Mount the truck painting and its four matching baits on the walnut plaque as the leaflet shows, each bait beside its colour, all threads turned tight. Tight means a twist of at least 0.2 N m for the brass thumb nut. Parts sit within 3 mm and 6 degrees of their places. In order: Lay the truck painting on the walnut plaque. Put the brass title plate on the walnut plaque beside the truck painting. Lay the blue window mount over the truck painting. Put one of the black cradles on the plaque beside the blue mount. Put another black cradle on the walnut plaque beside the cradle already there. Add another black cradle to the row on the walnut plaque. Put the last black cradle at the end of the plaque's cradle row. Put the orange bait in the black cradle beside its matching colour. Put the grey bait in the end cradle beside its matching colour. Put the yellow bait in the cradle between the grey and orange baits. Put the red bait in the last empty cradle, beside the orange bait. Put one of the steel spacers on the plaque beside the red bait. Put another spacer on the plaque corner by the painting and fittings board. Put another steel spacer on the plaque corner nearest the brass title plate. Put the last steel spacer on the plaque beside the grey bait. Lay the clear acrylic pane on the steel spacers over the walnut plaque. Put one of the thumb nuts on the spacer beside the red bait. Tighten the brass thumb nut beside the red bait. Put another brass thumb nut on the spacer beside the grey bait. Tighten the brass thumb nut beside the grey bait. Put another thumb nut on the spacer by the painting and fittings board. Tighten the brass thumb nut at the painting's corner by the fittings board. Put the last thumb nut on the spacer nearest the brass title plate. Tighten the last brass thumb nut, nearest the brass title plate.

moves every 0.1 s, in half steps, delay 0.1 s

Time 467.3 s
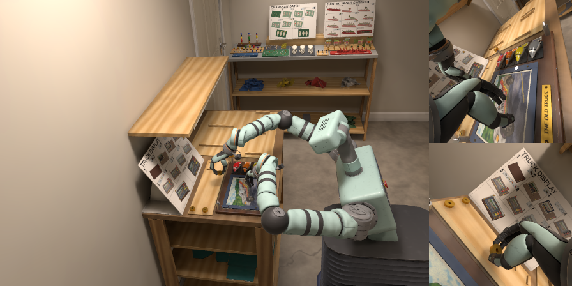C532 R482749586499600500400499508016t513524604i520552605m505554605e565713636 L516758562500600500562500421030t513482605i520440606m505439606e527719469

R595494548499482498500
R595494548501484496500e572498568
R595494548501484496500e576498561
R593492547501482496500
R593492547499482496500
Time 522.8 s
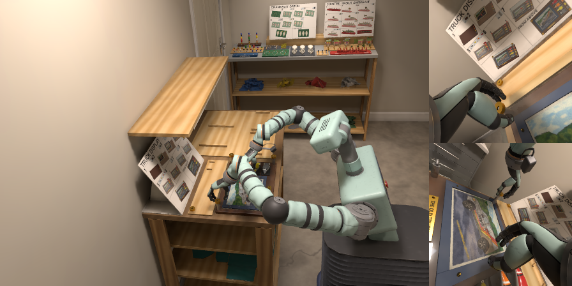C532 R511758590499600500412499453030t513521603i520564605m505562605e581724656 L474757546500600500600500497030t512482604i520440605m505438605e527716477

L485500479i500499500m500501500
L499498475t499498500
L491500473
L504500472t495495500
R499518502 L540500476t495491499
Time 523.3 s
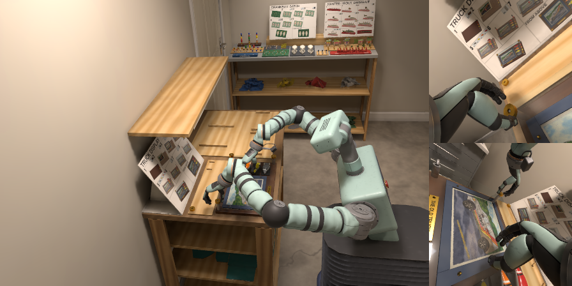C532 R511758590499600499412499453030t513521603i520564605m505563605e581724656 L472757540500600500600500497033t513486605i520440605m505440605e527716471

L547500495t498494499
L517500521t501499500
R503518503 L501498540
L511498549t501502500i500506500
L498498535
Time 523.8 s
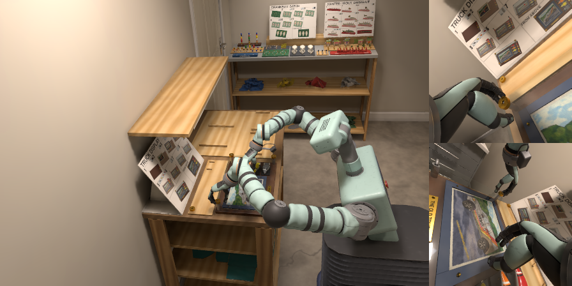C532 R511758590499600500412499453030t513520603i519562605m505562605e581724656 L477757545499600500600501498033t512481604i520438605m505433606e528714474

L461500512m501507499
L453500489i499500500m500506499
L483500479i500499500m500502500
L499498475m500499500
L491500473t497496500m500499500
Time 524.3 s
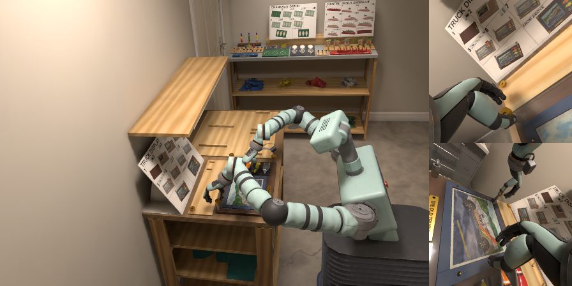C532 R511758590499600499412499453030t513521603i520564605m505563605e581724656 L472757543500600500600500497033t516486605i520440605m505440605e527717474

L504500472t496495500
L540500476t496491500
L547500495
L519498522t500499500
L501498540
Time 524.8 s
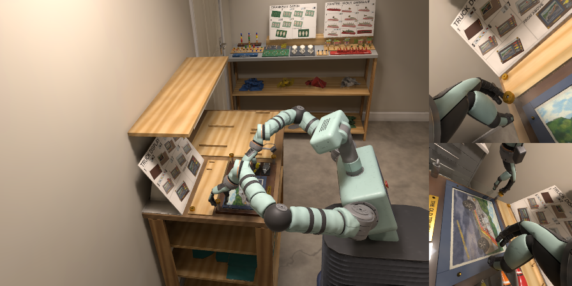C532 R511758590499600500412499453030t512520603i519563605m505562605e581724657 L477757540499600500600501498031t512480605i520435606m505439605e528715470

L509500548t501502500i500506499e496494543
L498500535i500506499
L461498512i500504499m501506499
R501516502 L453498491i501500500m500506499
L485500479m500502500
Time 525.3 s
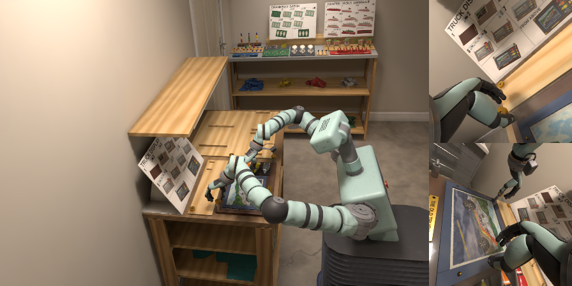C532 R511758590499600500412499453030t513520603i520563605m505563605e581724656 L471758546500600500600500497031t514484605i520441605m506439605e527716477

L501498473i500498501m500500499
L491500473t495496499m500499500
L494500484
L516500502t494491499
L524500511t494489498
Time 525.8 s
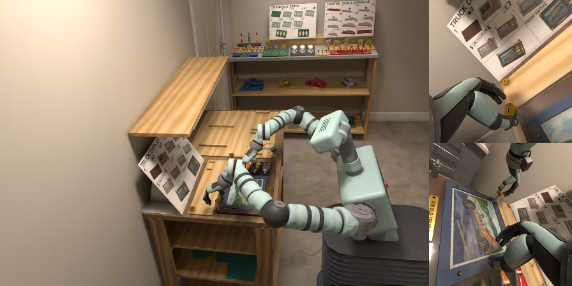C532 R511758590499600500412499453030t513520603i520563605m505562605e581724656 L473758542500600500600500497033t513485605i520439606m505439605e527716473

L514500508t497494499
Lt501500500
hold
L500498500t502503501
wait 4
L499500504
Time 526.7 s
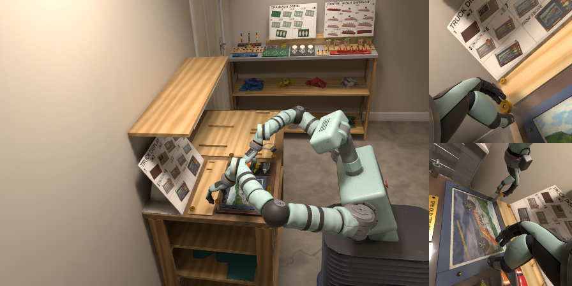C532 R511758590499600500412499453030t513520603i520563605m505562605e581724656 L475758543500600500600500497031t512482605i520439606m505439605e528715473

hold
hold
hold
L515498483
L525498472
L512498495
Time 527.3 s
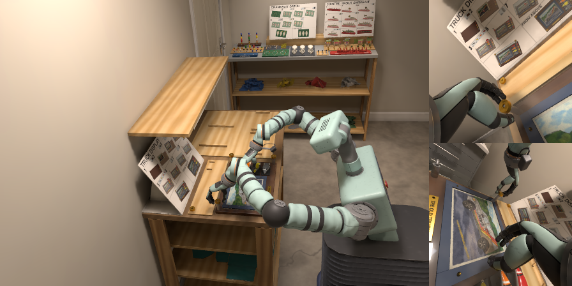C532 R511758590499600499412499453030t513520603i520563605m505562605e581724656 L476758541499600500600501497032t512482605i520437606m505439605e528715469

L499500527i499505499
L503500542i499507499
R503518503 L507498541i500507499
L479498523i500502499
L448500500i500499500m500506499
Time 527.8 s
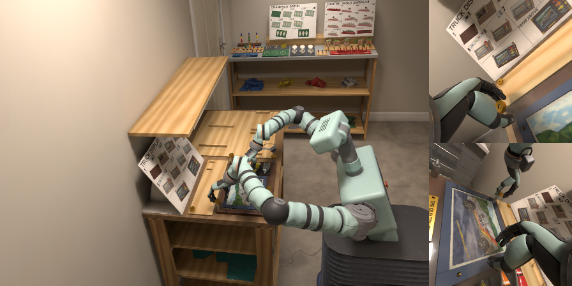C532 R511758590499600500412499453030t513520603i520563605m505562605e581724656 L477758547500600500600500497031t512482605i520441605m505437606e527715477

L466502482m500502500
L496500476
L497500472t498497499
L494500471t494497499
R499520502 L521500471
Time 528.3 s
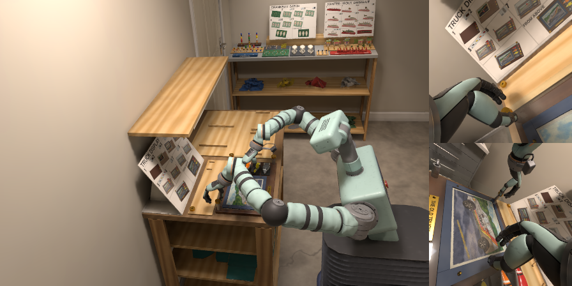C532 R511758590499600499412499453030t513521603i520564605m505563605e581724657 L471758543500600500600500497033t522485605i520440605m505440606e527717474

L547500474t490495500
R500518500 L533500501t493496499
L505500533t499499500
L505500547
L506498543t501501500i500505499
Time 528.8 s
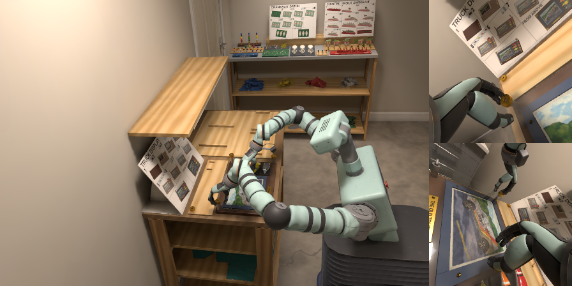C532 R511758590499600500412499453030t512519603i519562605m505562605e580724656 L476758543499600500600501498031t512481604i520437606m505438606e528715474

R503520503 L480498526m501503499
R503518503 L450500500i500501500m501505498
L466500482i500499500m500502499
L496500476m501500500
L497500472m500499500
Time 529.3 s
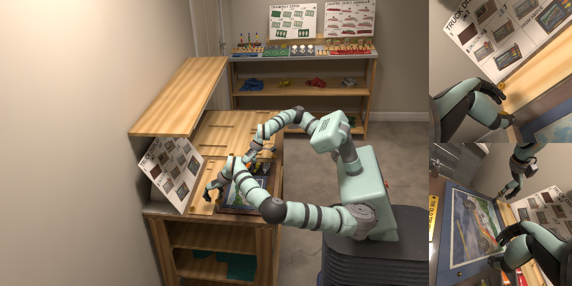C532 R511758590499600499412499453030t513520603i520564605m505563605e581724656 L471758545500600500600500497032t516485605i520440605m505440605e527717476

L489500474t495496500
L503500490
L524500505500494500500t491491499
L521500508500462500500t490491499
L507500504499428498500t495495499e508464573
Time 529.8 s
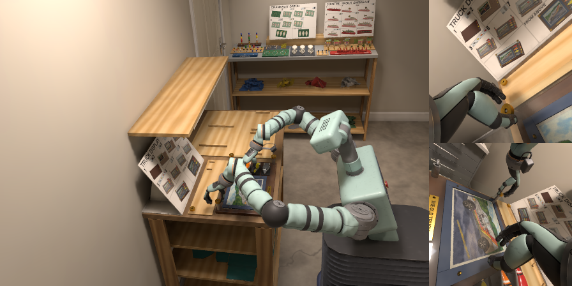C532 R511758590499600500412499453030t513520603i520563605m505562605e581724657 L474758543500600500600500504031t513482605i520439605m506439605e527715477

L501498502498414499500t499500500
L499498502499416502500t502501500
L499496502499448502500t503502500
L501496502498482501500
hold
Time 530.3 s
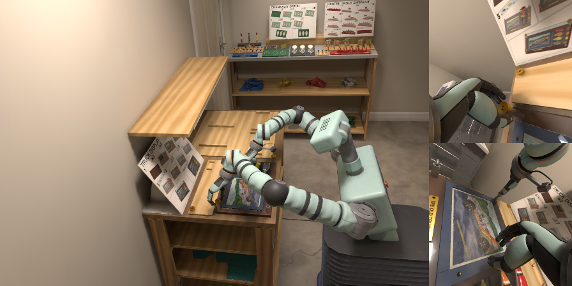C532 R511758590499600500412499453030t513520603i520563605m505562605e581724656 L474758544500600500579500562029t512481604i520439605m506439605e530709493

L501498498500500500500
hold
hold
L501500498t500498500i500502500m500502500
L502502494t500496500i500504500m500504500
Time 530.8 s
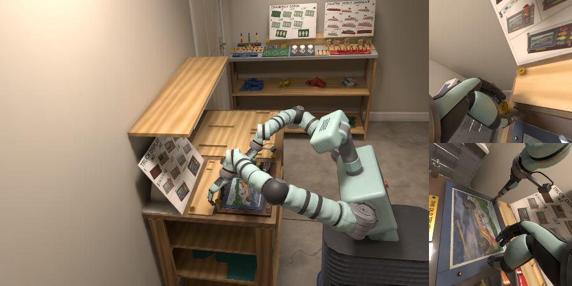C532 R511758590499600500412499453030t513520603i520563605m505562605e581724656 L474758544500600500579500562030t513481604i520440605m506439605e530709493

hold
L501500498500502500500t500497500i500504500m500504500
L500500500500514500500t500497500i500504500m500504500
L500500500500526500500t500502500m500504500
L498500499501532498500i500499500m500504500
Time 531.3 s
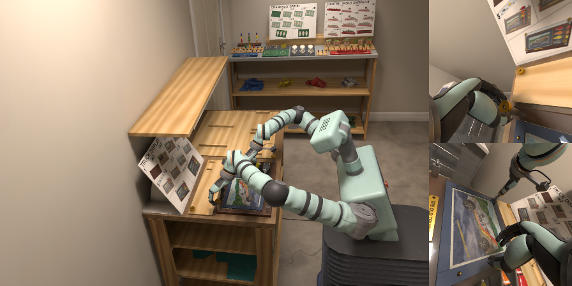C532 R511758590499600500412499453030t513520603i520563605m505562605e581724656 L474758543499600500585501553021t513478604i520445605m505445605e530709489

L500500500501532498500t500495499i500501500m500501500
L500500500500532500500t501484496i499506498m500505497
L500500500500532500500t502476493i499511497m499509496
L500498500500532500500t501481494i499508497m499508496
L498498499500532500500t500480493i499509497m499508496
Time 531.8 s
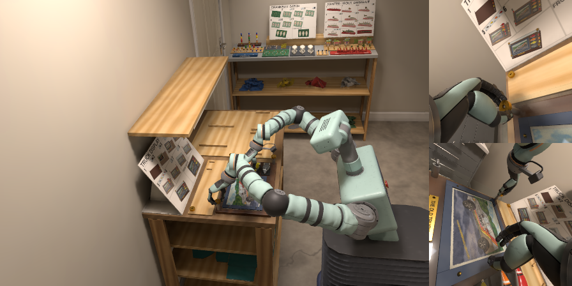C532 R511758590499600500412499453030t513520603i520563605m505562605e581724656 L475758543500600500597500525016t515476604i520446605m505447604e528712480

L499498498500532500500t499478492i499510497m500509496
L499498498500532500500t498477491i499511497m500509496
L498498499500534500500
L498498499500534500500t496477491i498511496
L499498498500532500500
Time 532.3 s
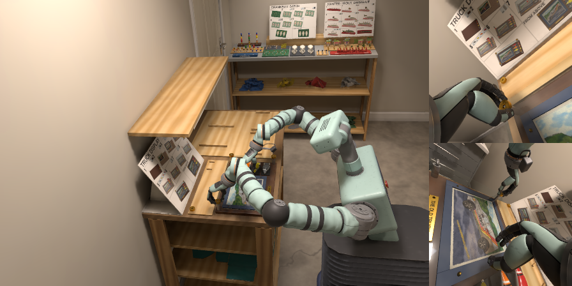C532 R511758590499600500412499453030t513520603i520563605m505562605e581724656 L475758543500600500600500493015t518475604i520446605m504448604e527716472

L499500498500532500500
L499500498501534498500t494478491
L497498497501534498500
L496498499500532500500
L498498501500532500500t495478491i499513496m501506498
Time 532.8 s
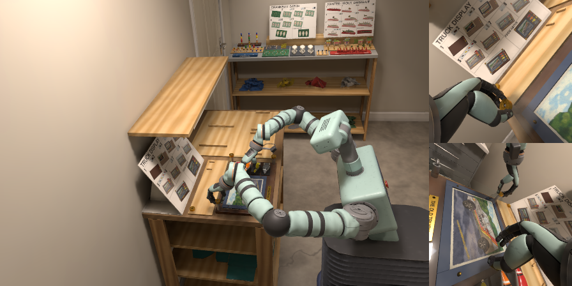C532 R511758590499600500412499453030t513520603i519563605m505562605e581724656 L474758542500600500593500463015t515475604i519445605m504450603e527721466

L498498501500534500500
L499498502500530500500
L499500502501510498500
L499500504501490498500
L501500504500488500500
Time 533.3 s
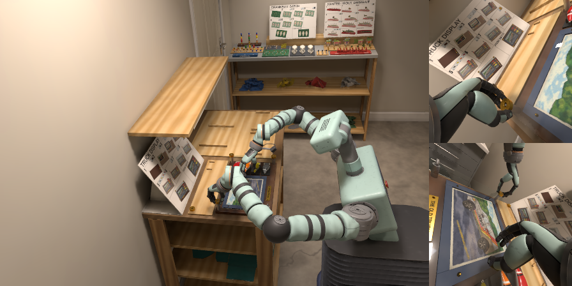C532 R511758590499600500412499453030t512520603i519563605m505562605e581724656 L474758542500600500587500450015t514475604i520445605m505450604e527723464

hold
hold
L501498504501490498500t498483494i498510497m500503498
L500498506501474498500t499494498i499504499m500501499
L500500506500454500500t500501500i500499500m500499500
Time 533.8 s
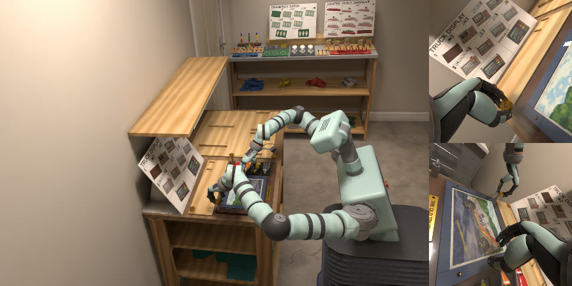C532 R511758590499600500412499453030t512520603i519563605m505562605e581724656 L474758542500600500592500461016t512475604i520445605m505449604e527722466

L501500504498440499500t501501500i501498500
L501498504498432499500t502501500i500497500m500499500
L501498504500430500500t502502500i500497500m500498500
L501500502499430502500t502504500i500495500m500494500
L501498502498430501500t503504500i500497500m500492500
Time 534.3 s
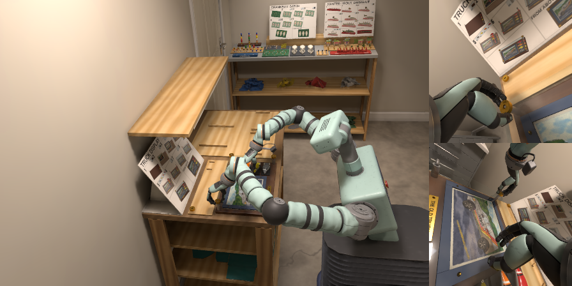C532 R511758590499600500412499453030t513520603i520563605m505562605e581724656 L474758543500600500598500522024t511480604i520441605m505445604e528714479

L499498502498430499500
L499498502500434500500m500497501
L502498501499460502500t500501501
L502498501499486502500
L500498500t499499500
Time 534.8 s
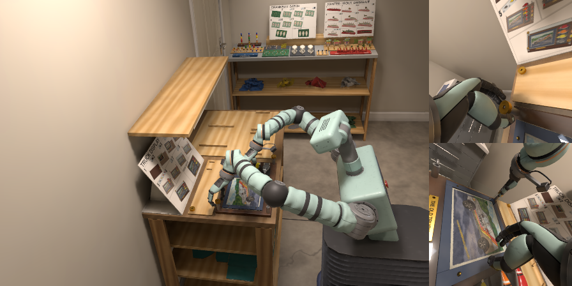C532 R511758590499600500412499453030t513520603i520563605m505562605e581724656 L474758543500600500579500562031t513483605i520439605m505439605e530710492

Lt499499500
hold
hold
L499500502498500499500t500495500i500504500m500505500
hold
Lt500495500i500504500m500505500
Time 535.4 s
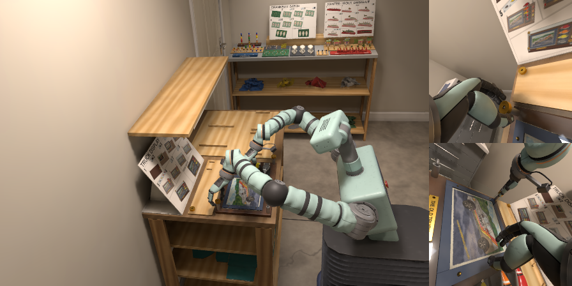C532 R511758590499600500412499453030t513520603i520563605m505562605e581724656 L474758543500600500578500562024t512479605i520442605m505443605e530710493

L500500500500502500500t500495500i500504500m500505500
L500500500500514500500t500500499i500504500m500505500
L500500500500528500500t500501500i500504500m500501500
L501500498500532500500i500504500
L500500500500534500500t501493499i500502500m500503499
